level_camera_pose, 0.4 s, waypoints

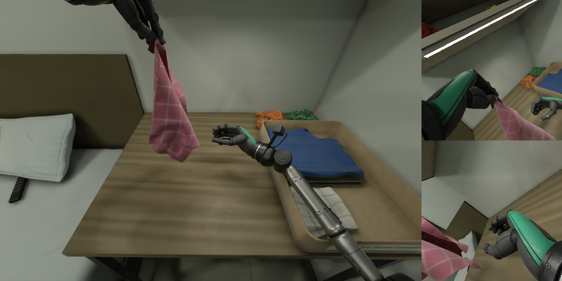R 20 354 441, -100 4 6, 6 1 100, 34, tips 15 23 124, 21 71 125, 4 71 125, -12 72 122, -28 74 110. L -113 63 403, 36 87 34, -38 46 -80, 0, tips 13 -44 124, 22 -48 125, 5 -49 127, -13 -47 122, -27 -49 109. Base. Head 0 32. Camera 1284, 0 65 76, 100 0 0
R505588360400504506506501600034t500500500i500500500m500500500r500500500l500500500 L472516351536587534462546420000t500500500i500500500m500500500r500500500l500500500 B500500500 E500500

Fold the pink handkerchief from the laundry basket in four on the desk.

R505588360400504506506501600033i500499500m500499500r500499500 Lt507464479i496522489m500513492
